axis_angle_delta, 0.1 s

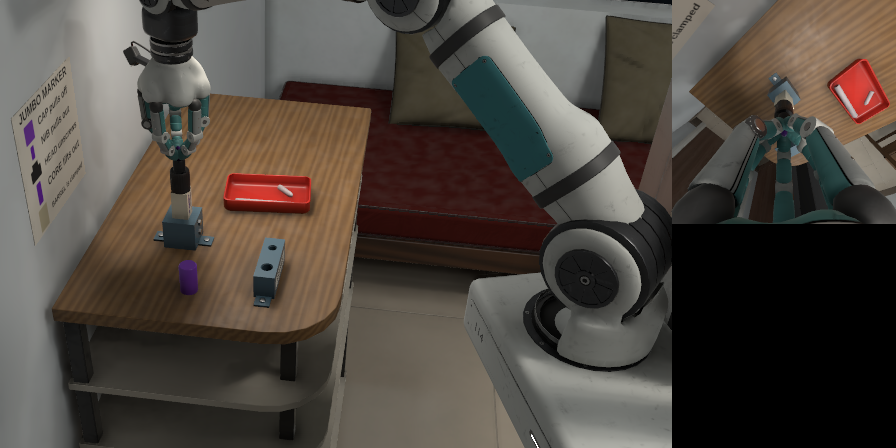R 496 -497 173, 0 0 -100, -95 32 0, 4, tips 0 -9 147, 9 -3 148, 6 8 147, -6 9 147, -10 -3 147. Camera 522 640 813, -20 -80 -57, -98 21 5

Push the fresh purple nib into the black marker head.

position: 0.0 0.0 -0.6; gripper: 0.6; thumb: 0.0 1.6 -0.9; index: -1.5 0.5 -1.0; middle: -1.5 -2.0 -1.7; ring: 1.2 -1.8 -1.4; little: 1.8 0.5 -1.2
